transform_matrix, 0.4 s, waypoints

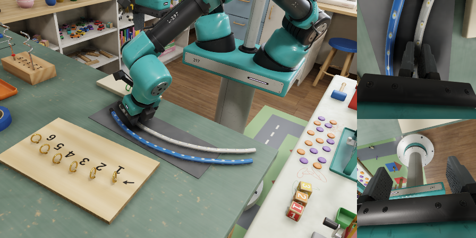R 510 -147 234, 0 0 -100, -7 -100 0, 94. L 672 -83 23, -13 -40 -91, -96 30 0, 12. Camera 1208 369 530, -71 -40 -59, -54 84 7
right matrix: 0.998 -0.068 0.000 0.510 -0.068 -0.998 0.000 -0.147 0.000 0.000 -1.000 0.234; gripper: 0.094
left matrix: -0.266 -0.955 -0.129 0.672 -0.866 0.295 -0.404 -0.083 0.424 0.004 -0.906 0.023; gripper: 0.012

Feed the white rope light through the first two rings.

left matrix: -0.191 -0.976 -0.102 0.687 -0.863 0.216 -0.456 -0.102 0.467 0.001 -0.884 0.054; gripper: 0.000
